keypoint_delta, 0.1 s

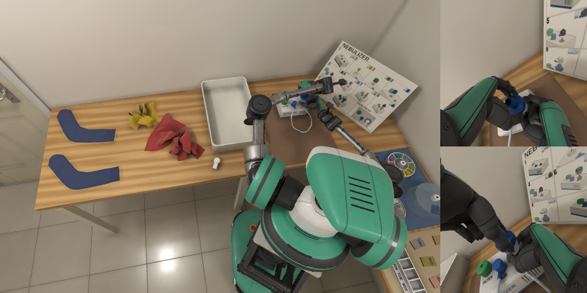R 454 1052 851, -80 37 48, 51 0 86, 3, tips 16 35 122, 15 62 124, 6 45 63, -10 42 56, -22 42 51. L 458 1009 850, 0 100 0, 28 1 -96, 37, tips 16 -21 124, 24 -73 125, 6 -73 125, -10 -43 56, -22 -42 51. Base. Camera 1997, 1 88 48, 100 -1 0

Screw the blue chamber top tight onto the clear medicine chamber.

R501498499503499505498499497t504533483i508463479m500500500r500500500l501500500 L499502500482500512517501486t502468490i497517496m500515495r500500500l500500500 B500500500
